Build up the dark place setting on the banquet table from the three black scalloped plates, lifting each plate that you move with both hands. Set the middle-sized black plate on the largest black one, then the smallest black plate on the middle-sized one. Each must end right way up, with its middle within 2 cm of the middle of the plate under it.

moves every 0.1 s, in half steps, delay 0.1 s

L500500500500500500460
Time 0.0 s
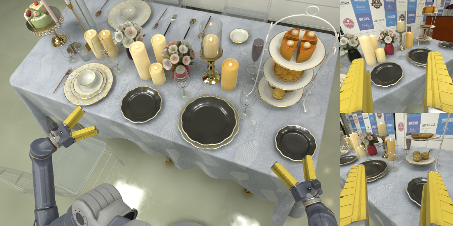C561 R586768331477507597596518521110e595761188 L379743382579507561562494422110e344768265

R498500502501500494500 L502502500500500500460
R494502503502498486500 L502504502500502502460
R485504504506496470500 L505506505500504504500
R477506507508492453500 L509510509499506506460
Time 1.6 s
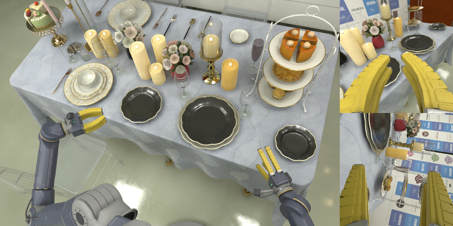C561 R558776341468521593478404514110e592765201 L389755392588524542542503409021e335760284

R452514516521476422500 L518522518499508508500
R452514516521476422500 L516520518499508510500
R452514514521476422500 L518520518499510510500
R452512516521474422500 L518522518501510508500
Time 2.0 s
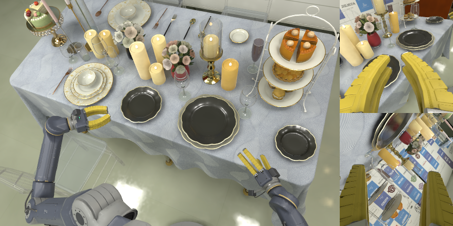C561 R548779344465525590427432491110e593764208 L393760396589530535535505407021e334757291

R452512516523474424500 L520522518501510508500
R452514516523474424500 L518522518499508508500
R450516516523472424500 L518522520499508510500
R450512518525470424500 L518522518499510510500
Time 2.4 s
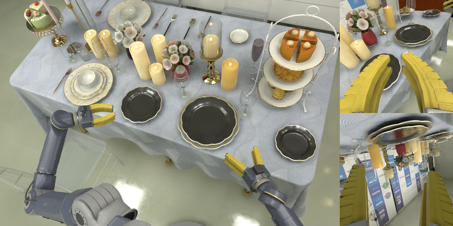C561 R537781347463529588407486466110e594762216 L397765400589535529528507404021e333754299

R450514516525470426500 L518522520499510508500
R448514516525470426500 L520522518499510508500
R448516518525468426500 L520524520499510510500
R448516518525468426500 L520524520501510510500
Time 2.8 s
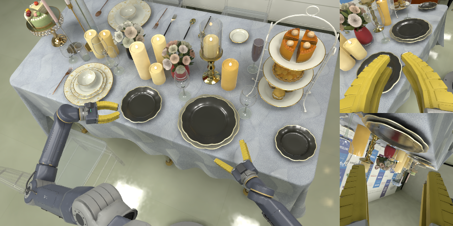C561 R526784351461533586425543449110e594758227 L401770405589541522520507402021e333751307

R448516518525468426500 L520524520501510508500
R446514518525466428500 L520524520499510508500
R446514518527464429500 L520524520499510510500
R446516518527464429500 L520524520499510510500
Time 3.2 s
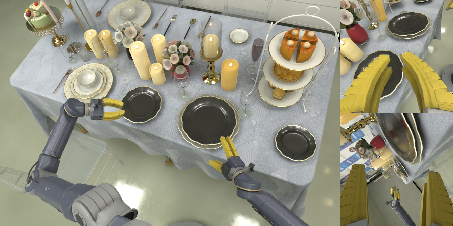C561 R514788355459538583474582449110e593751241 L406775409587547514512508401021e334748317

R446516518527462429500 L520524520499510510500
R445516520526462431500 L521526523501510510500
R443516519526460431500 L521526523501510510500
R441518519526460431500 L522526521499510510500e519490547
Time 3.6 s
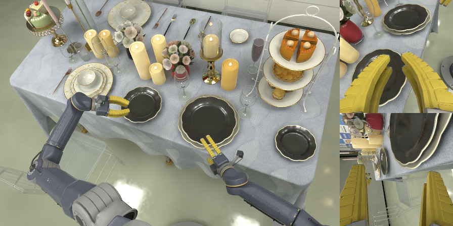C561 R502791359457543579532590469110e590741258 L410781414585553508504509400021e337744326

R441518521526458433500 L523526523499512510500
R439518521526456433500e454426597 L523528523501512512500
R439518521528456433500e444422598 L523528523501512512500
R437518521528456435500e432424595 L521530523499512512500
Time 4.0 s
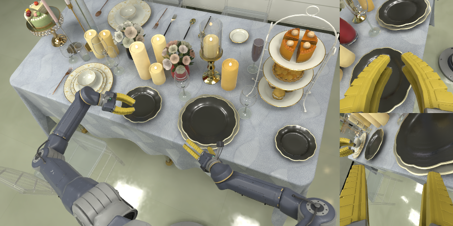C561 R489795363455548575577564505110e580727278 L415787419581559500494508401021e342741337

R437518523528454435500 L523530523499514512500
R435520524526452435500 L525532525500516514500
R431522524523452440500e407446573 L525534525500516516500
R426524525519454446500e407468557 L527536525498518516500
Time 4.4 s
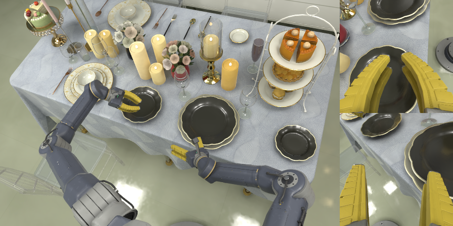C561 R475800368453554570588519544110e562714295 L420794424574567490482506402021e350739349

R426526527509464459500e408482547 L529538526500522518500
R424526529497476475500e406488541 L529540528500524520500e576508557
R437524523491488487500e422492531 L526534521500520520500
R460516513491494493500e443490521 L518522514500514514500
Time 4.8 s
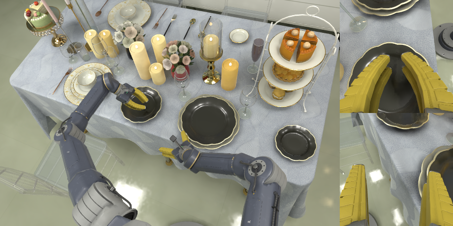C561 R460805374453563561579500561110e543711303 L426802429562575478466501406021e365739361

R479508506495496495500 L509512507501508508500
L504504502
L500500500500500502500
hold
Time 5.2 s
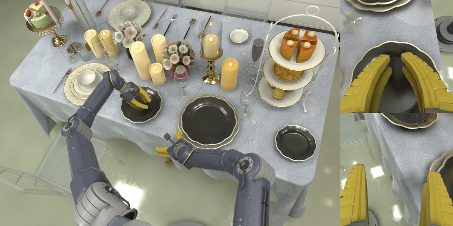C561 R457806375453566559578500563110e539710305 L427803430558578476462500407021e368739364

L500500500
L500504498
L502510496
Re508510497 L503522494
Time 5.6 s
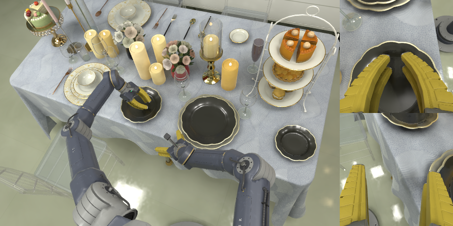C561 R457806375453566559578500563110e539710305 L428804430558578476462500407021e368739363

L503532492
R500498500 L505534489
Re508506497 L506530487
R500498500 L508522483
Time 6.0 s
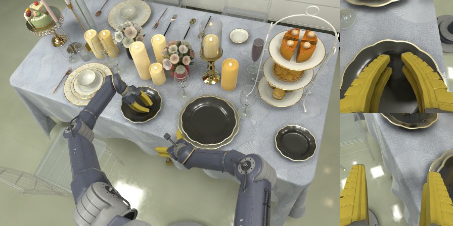C561 R457806375453566559578500563110e540711304 L428811427558578476462500407021e369743362

Re509510495 L511514479
L511506477
L513502473
L518500466
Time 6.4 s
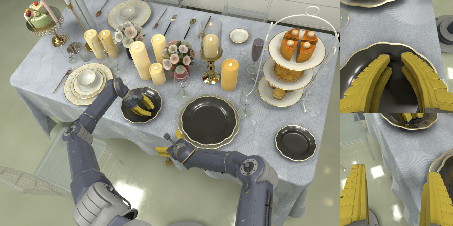C561 R457806375453566559578500563110e541713304 L431813423558578476462500407021e366744359

L523500456
L526502447500500502500
L529502443
L529502441e476514469
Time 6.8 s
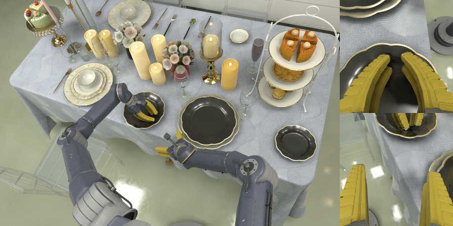C561 R457806375453566559578500563110e541713304 L436813412557579477462500407021e360745354

L531500439500498500500e478516467
L531502439e479514471
L531502439500500500500e483512474
L529502441
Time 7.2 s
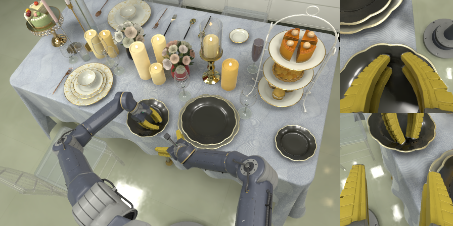C561 R457806375453566559578500563110e541713304 L443813400556580478463500407021e356748348

L529502443500500500500
L526502453
L521500462
L513500471498500500500
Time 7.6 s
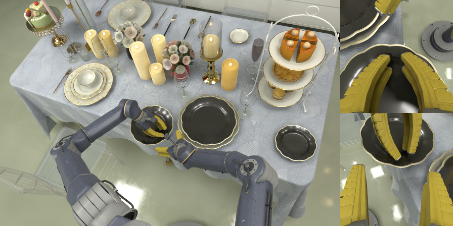C561 R457806375453566559578500563110e541713304 L448813389556580478463500407021e354749344

L508502483
L503496492
L498486500500500500540
L486472512500498500540
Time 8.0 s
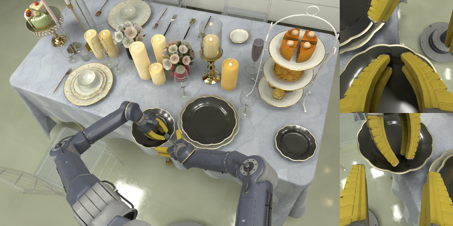C561 R457806375453566559578500563110e541713304 L449811387556580478463500407021e353749344

L469460524500498500540e481470506
L447458536500500500540e475460505
L426464546500500500540e471452507
L415474552500500500540e471452505
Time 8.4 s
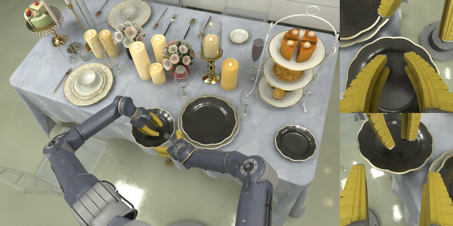C561 R457806375453566559578500563110e541713304 L441804393556580478463500407039e349744345

L411484554500500500540e477458505
L409496554500500500540e483466506
L407504551500500500537e491472507
L416510548e497480510
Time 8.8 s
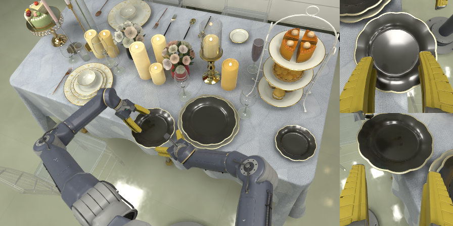C561 R457806375453566559578500563110e541713304 L419801405557580478464500407100e344733346

L429514542e503488510
L448514530
L466514518
L483510508
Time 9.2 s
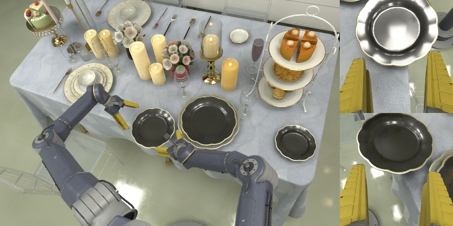C561 R457806375453566559578500563110e541713304 L407804412557580478464500407110e345732348

hold
hold
hold
Re509510495
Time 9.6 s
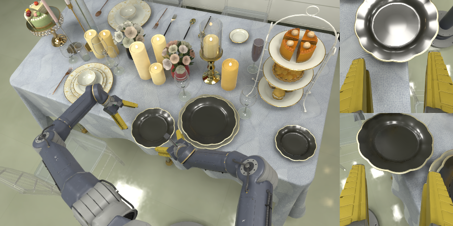C561 R457806375453566559578500563110e541713304 L406805412556580478464500407110e345732348

Re518524488
Re522536484
R500500500e522542481
Re523544479
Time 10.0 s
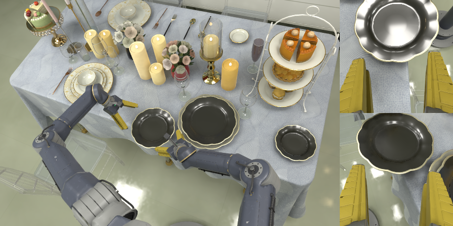C561 R457806375453566559578500563110e544717302 L406805412556580478464500407110e345732348

Re521548478
Re519552474
R500500500e517556472
Re514558469
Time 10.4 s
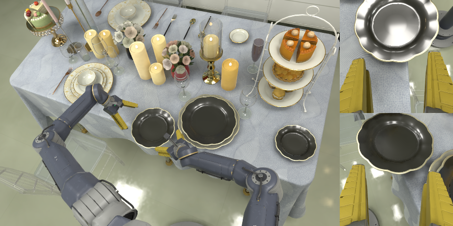C561 R457806375453566559578500563110e549730296 L406805412556580478464500407110e345732348

Re510562467
Re504566464
R498504502500500502492e498560468 L500502500500500500492
R489508505e486540484 L502510496
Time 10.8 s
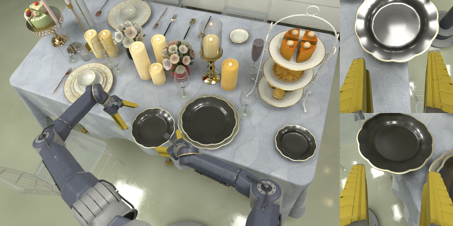C561 R457806375453566559578500563110e550742289 L406805412556580478464500407110e345732348

R482516512 L509520491
R475526521 L518532488
R473532525 L524538487
R477528525 L523538489
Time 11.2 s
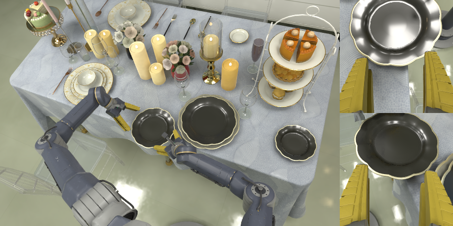C561 R452811379452566558578501563102e542745291 L410811410556580478464500407102e346736347

R483520520 L521528490
R488512515 L519512492
R491504511 L519504490
R490500513 L519500490
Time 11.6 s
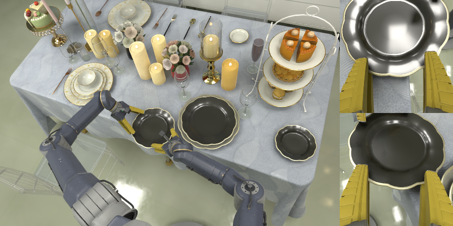C561 R449814382452566558578500563103e537745293 L414815408556580479464500407103e348739346

R490496513 L520498486
R489494511 L516498486
R487494509502500500500
R487496509502500500497 L511502489498504498496
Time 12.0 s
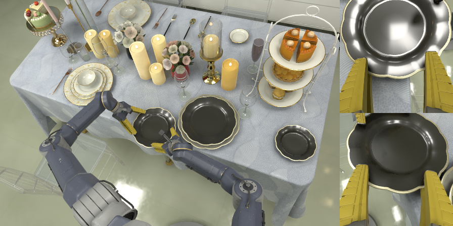C561 R450815383453566559578500563101e536744293 L415814408556580480466500406103e348739346

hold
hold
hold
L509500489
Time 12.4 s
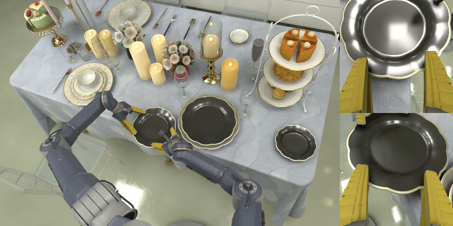C561 R450815383453566559578500563101e536745293 L415815408556580480466500406102e348740346

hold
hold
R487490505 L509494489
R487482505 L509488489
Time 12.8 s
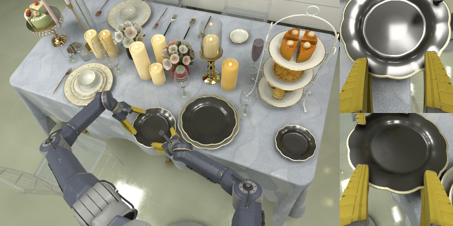C561 R449814383453566559578500562101e536745293 L415814408556580480466500406102e348739346

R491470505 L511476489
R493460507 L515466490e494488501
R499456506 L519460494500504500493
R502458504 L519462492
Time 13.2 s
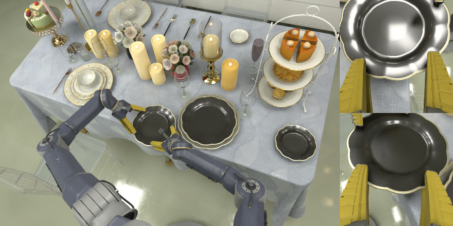C561 R450809384454565560579500561103e538743293 L416809408556580480466500406109e346737346

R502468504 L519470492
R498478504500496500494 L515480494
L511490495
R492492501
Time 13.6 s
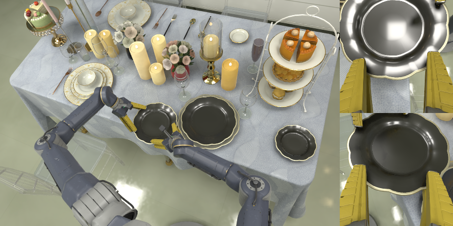C561 R452803384454565560579500561108e541738295 L419804408556580479466500406108e345734347

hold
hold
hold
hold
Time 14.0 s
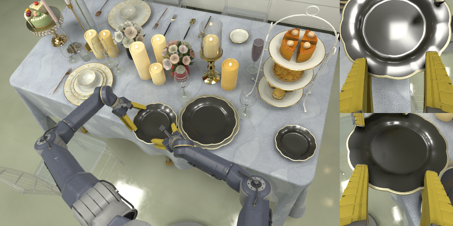C561 R452803384453565560579500562102e542738294 L418803408556580480466500406104e345734347

R490496503500498500493
R490496503500498500504 L507500491500506500496
hold
R491496505 L509500493
